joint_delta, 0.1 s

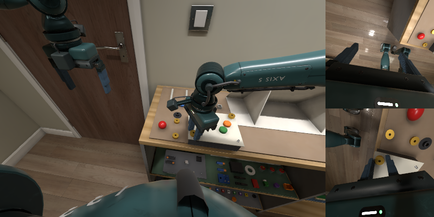R joints 107 24 -109 111 -78 74 145, 384 -52 74, -1 0 -100, 89 45 -1, 32. L joints -23 131 33 111 125 -80 38, 394 288 217, 0 0 -100, 0 -100 0, 110. Torso joints 305. Base. Camera 110 13 437, 71 12 -69, 16 -99 0

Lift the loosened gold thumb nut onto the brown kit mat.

R503496498500500501523500
